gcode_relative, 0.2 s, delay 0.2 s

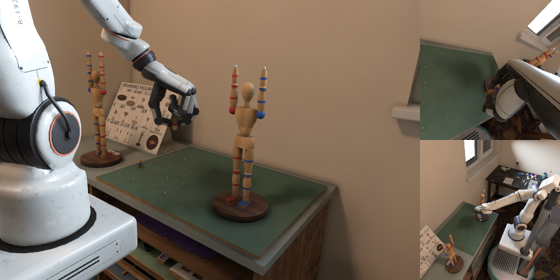R 461 51 218, 1 0 -100, 72 -69 1, 3, tips 25 49 154, 26 81 156, 9 64 89, -14 60 80, -31 59 73. Base. Camera -158 -517 435, 78 56 -29, 59 -81 4

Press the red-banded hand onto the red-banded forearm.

G91 G1 X22.0 Y-20.2 Z35.4 A-0.2 B-0.5 C8.1 S0.1
